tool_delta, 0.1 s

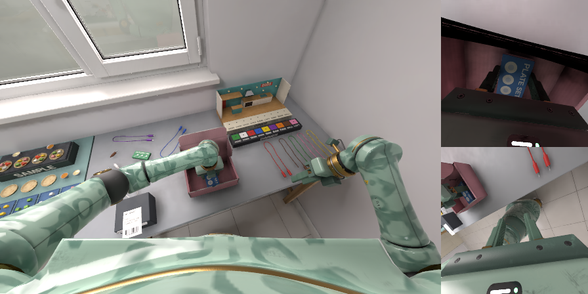R 278 484 204, -38 92 7, 92 38 2, 40. L -47 635 294, 0 100 7, 96 -2 29, 58. Base. Head 0 54. Camera 653, 0 81 58, 100 0 0

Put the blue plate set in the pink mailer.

R500500500 L500500503500500500514 B500500500 E501500
